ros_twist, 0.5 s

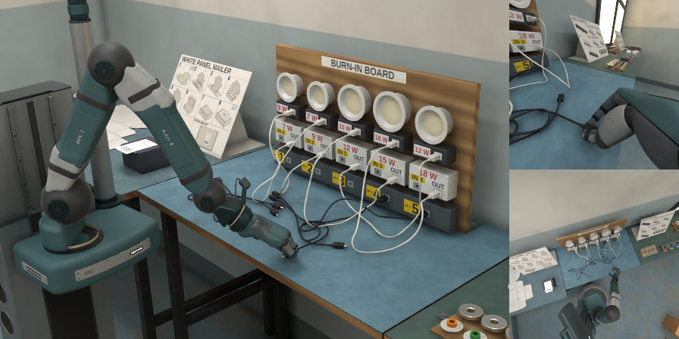R 429 344 21, -1 58 -81, 100 2 0, 4, tips 15 33 124, 16 58 126, 6 44 70. Base. Camera 1378 -687 802, -66 65 -38, 71 70 -5

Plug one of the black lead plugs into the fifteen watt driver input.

twist: {linear: {x: -0.004, y: -0.025, z: 0.045}, angular: {x: 0.00, y: 0.00, z: -0.03}}
gripper: {position: 0.000}
thumb: {thumb_x: -0.001, thumb_y: -0.012, thumb_z: 0.004}
index: {index_x: -0.002, index_y: 0.012, index_z: 0.004}
middle: {middle_x: 0.000, middle_y: 0.000, middle_z: -0.005}
cmd_vel: {linear: {x: 0.000, y: 0.000}, angular: {z: 0.000}}
